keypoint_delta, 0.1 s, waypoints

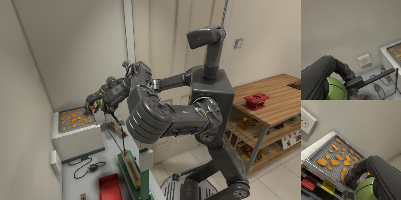R -371 590 862, -24 97 -9, -87 -25 -43, 20, tips 15 30 125, 23 64 126, 6 64 126, -10 41 66, -22 39 60. L -178 406 607, -22 96 19, 85 9 53, 7, tips 15 -37 124, 23 -59 125, 7 -58 125, -10 -43 56, -22 -42 51. Base. Camera 814, -1 51 86, 100 1 0

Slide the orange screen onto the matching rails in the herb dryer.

R499509500505502502497500499t500500500i501500500l500500499 L500499501494500496506501502t500483494i499508497m498508496r500501500l501500501 B499500500
